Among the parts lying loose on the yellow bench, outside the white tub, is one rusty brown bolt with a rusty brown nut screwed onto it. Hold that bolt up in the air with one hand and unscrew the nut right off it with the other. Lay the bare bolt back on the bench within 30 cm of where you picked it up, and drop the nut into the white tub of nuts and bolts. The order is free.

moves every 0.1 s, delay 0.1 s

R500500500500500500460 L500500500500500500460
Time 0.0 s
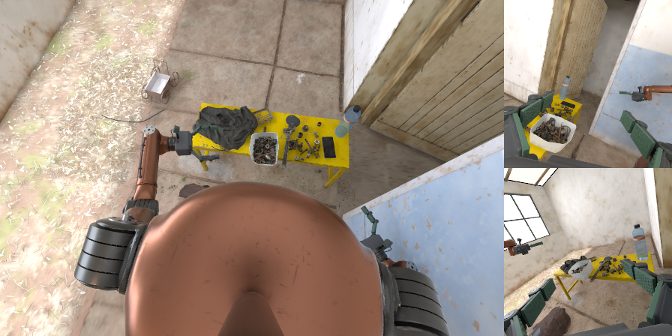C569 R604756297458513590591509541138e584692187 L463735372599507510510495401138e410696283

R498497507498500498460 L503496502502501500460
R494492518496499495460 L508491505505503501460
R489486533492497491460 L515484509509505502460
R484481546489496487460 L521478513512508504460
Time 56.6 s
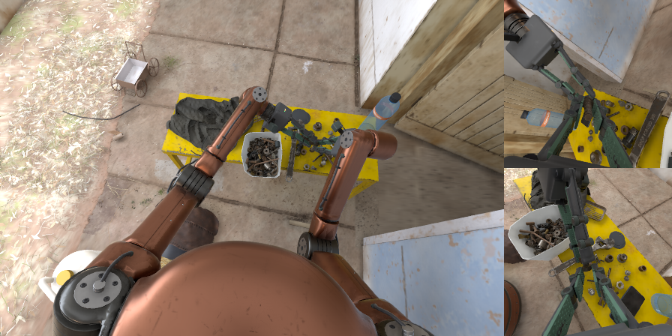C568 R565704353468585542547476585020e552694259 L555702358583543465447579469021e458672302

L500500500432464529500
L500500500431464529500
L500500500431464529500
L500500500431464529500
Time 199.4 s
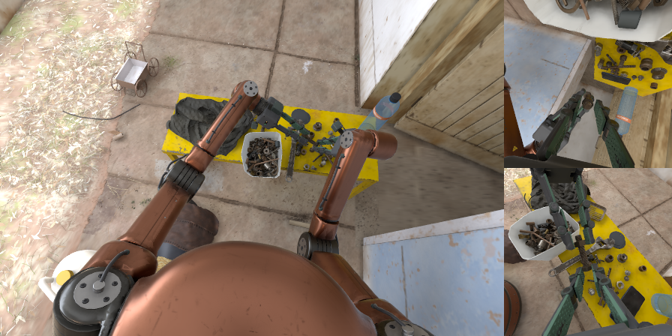C568 R565704353468585542547476585020e552694259 L549699361583543465540496591031e450670305

L500499499568535471500
L499499500569535471500
L499500500569535470500
L499500500558530475500
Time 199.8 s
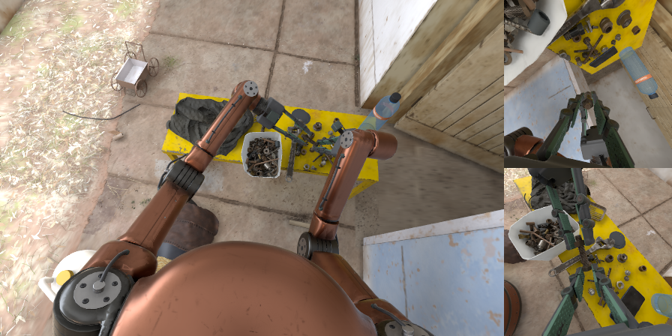C568 R565704353468585542547476585020e552694259 L548699361583543466555429543031e450670305

L500500500539520483500
L500499500520510492500
hold
hold
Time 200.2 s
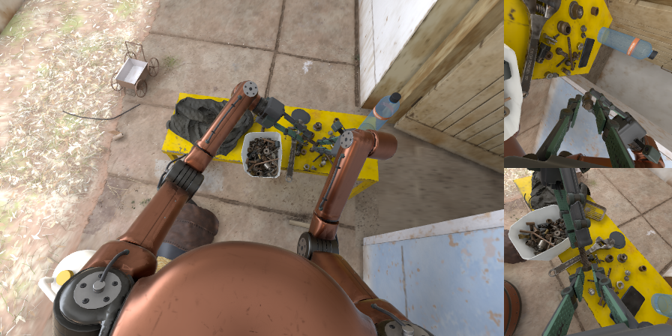C568 R565704353468585542547476585020e552694259 L548699361583543466548413507031e450670305

hold
hold
L500500499500500500486
hold
hold
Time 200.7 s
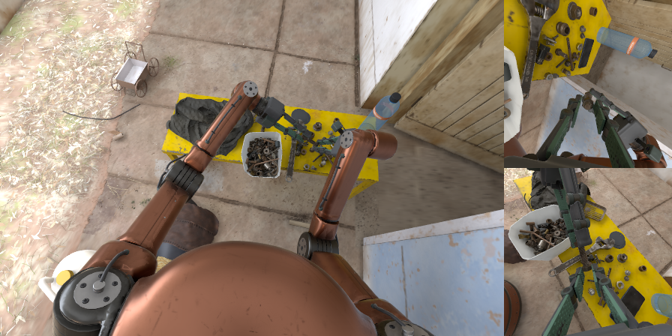C568 R565704353468585542547476585020e552694259 L548699361583543466548413506024e450670305

hold
hold
hold
L500499500489495505500
L500499500470485513500
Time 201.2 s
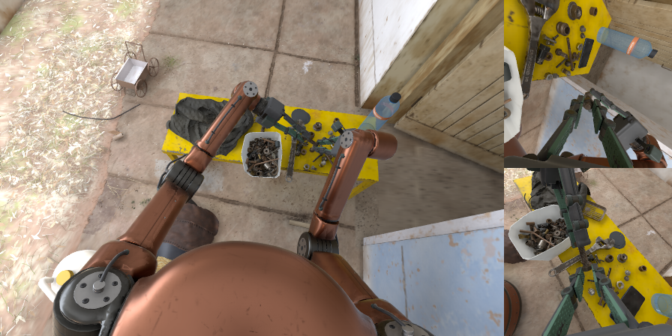C568 R565704353468585542547476585020e552694259 L548699361583543466548413506021e450670305

L500499500451475521500e499497502
L500499500439468526500
L500499500434465528500
L500499500432464529500
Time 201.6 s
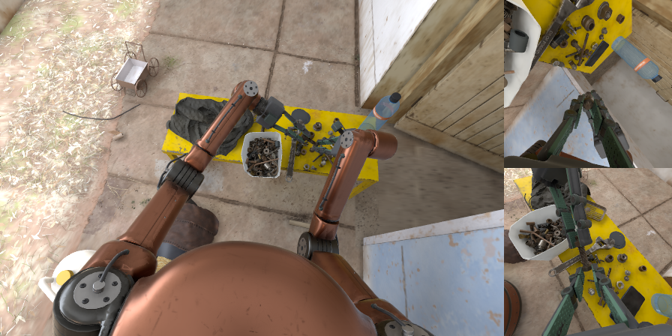C568 R565704353468585542547476585020e552694259 L548699361583544465556438556021e450669306

L500499500431464529500
L500499500431464529500
L500500500431464529500
L500499500432464529500
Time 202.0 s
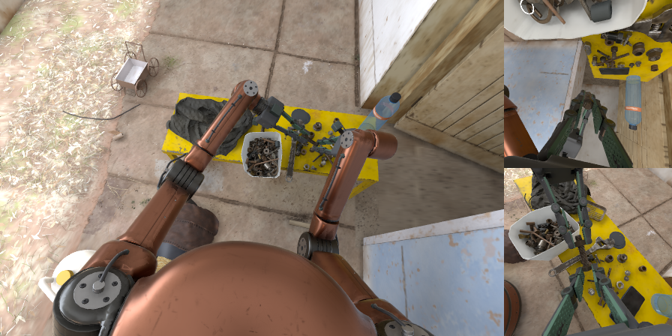C568 R565704353468585542547476585020e552694259 L548699361583543465534511593021e450669306

L500499500432464529500
L500499500432463529500
L500500500432463529500
L500500500431463529500
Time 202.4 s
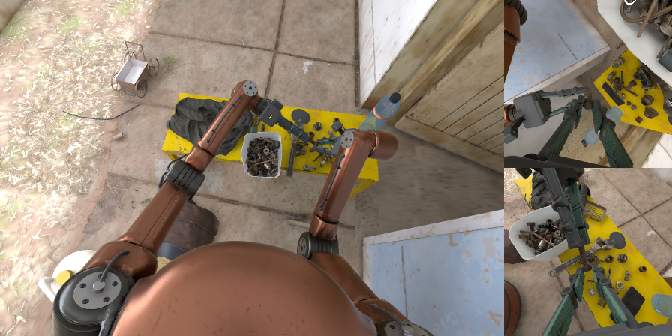C568 R565704353468585542547476585020e552694259 L548699361583543465488575565021e450670305

L500500500431464529500
L500499500431464529500e499499500
L500499500431464529500
L500499500432464529500
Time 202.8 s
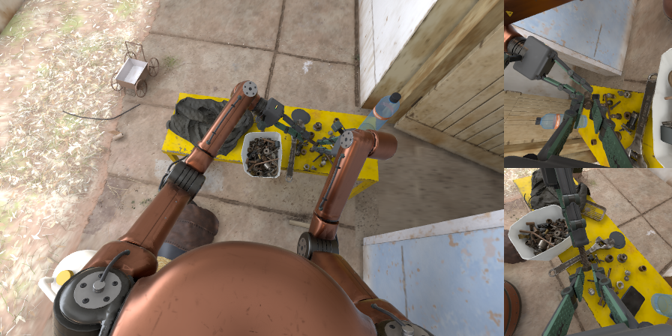C568 R565704353468585542547476585020e552694259 L548699361583543466451586489021e451670305

L500500500431464529500
L500500500431464529500
L500500500431464529500
L500499500432464529500
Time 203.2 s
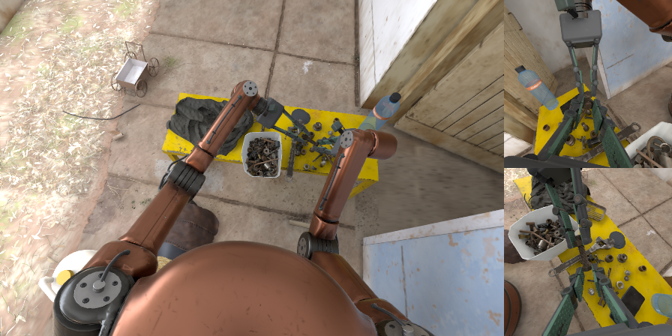C568 R565704353468585542547476585020e552694259 L548699362583543465449536422021e451670305

L500499500432464529500
L500499500432464529500
L500500500442469525500
L500500500461479517500
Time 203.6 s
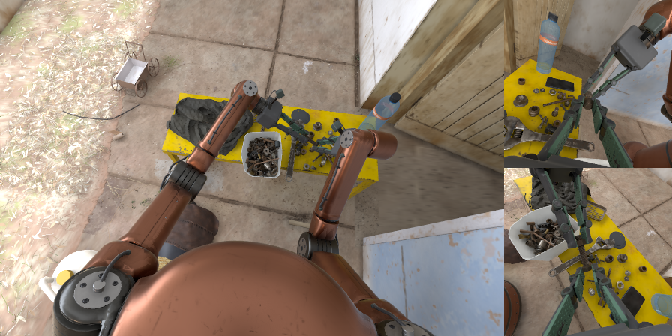C568 R565704353468585542547476585020e552694259 L548699362583543465483460410021e452671304

hold
hold
hold
hold
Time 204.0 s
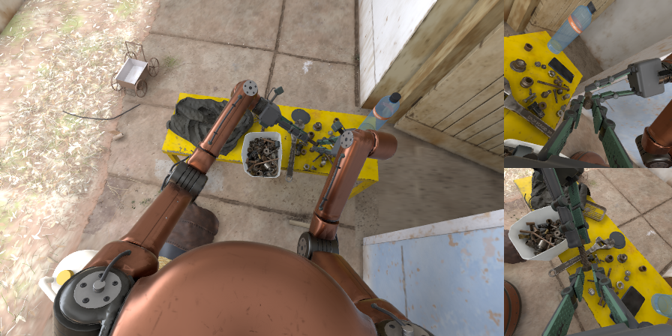C568 R565704353468585542547476585020e552694259 L548699362583543465500437422021e453671304

hold
L500499500501500500510
hold
hold
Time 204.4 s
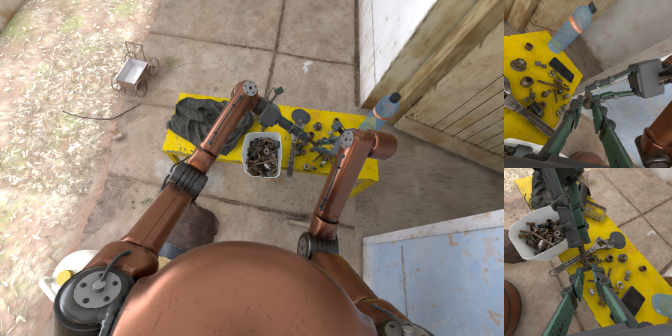C568 R565704353468585542547476585020e552694259 L548699362583543465500438422028e453671304

hold
L500500499511505496500
L500500499530515488500
L500500499549525479500
